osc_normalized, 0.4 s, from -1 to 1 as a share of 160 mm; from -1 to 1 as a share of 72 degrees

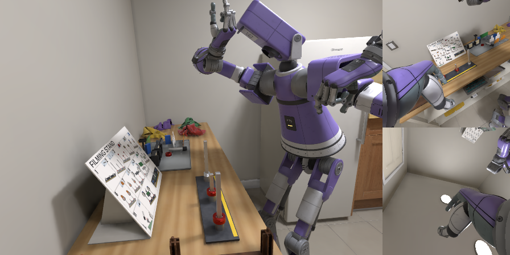R 420 1 1493, 21 10 97, -6 99 -9, 30, tips 15 16 124, 15 78 125, 7 44 74, -10 40 66. L 259 294 1163, -13 -22 -97, -86 50 0, 29, tips 15 -16 124, 15 -78 125, 7 -43 74, -10 -40 66. Base. Camera 858 626 1283, -43 -87 -25, -89 46 -6

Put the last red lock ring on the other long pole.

[-0.022, -0.061, 0.068, 0.075, 0.022, 0.034, 0.39, 0.000, 0.000, 0.000, 0.000, 0.000, 0.000, 0.000, 0.000, 0.000, 0.000, 0.000, 0.000, 0.000, 0.000, 0.000, 0.000, 0.000, 0.000, 0.39, 0.000, 0.000, 0.000, 0.000, 0.000, 0.000, 0.000, 0.000, 0.000, 0.000, 0.000, 0.000, 0.000, 0.000, 0.000]
